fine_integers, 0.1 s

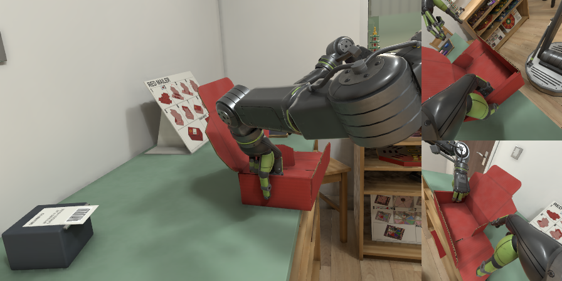R 422 -227 924, 4 25 -97, 84 51 17, 96, tips 15 -12 123, 24 104 125, 7 106 125, -10 40 66, -22 39 60. L 480 81 816, 0 12 -99, 21 97 11, 4, tips 15 -35 125, 24 -55 124, 5 -53 124, -10 -44 55, -22 -41 51. Base. Camera 327 802 1132, 35 -90 -25, -94 -34 -10
42233,-22706,92428,-14681,-26555,-3683,9600,1485,-1197,12299,2375,10405,12489,680,10631,12493,-1013,4016,6610,-2163,3908,6004,48035,8066,81614,-3328,-31064,-1817,382,1489,-3507,12450,2420,-5480,12440,509,-5298,12388,-1012,-4368,5526,-2212,-4130,5142,0,0,0

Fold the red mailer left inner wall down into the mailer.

42221,-22727,92429,-14681,-26558,-3692,9600,1489,-1199,12299,2392,10573,12418,678,10617,12494,-1026,4018,6587,-2138,3917,6000,47761,7938,81505,-3339,-31027,-1739,0,1327,-6570,11039,2009,-3919,11720,535,-4457,11939,-1006,-4308,5623,-2117,-4132,5182,0,-3,0
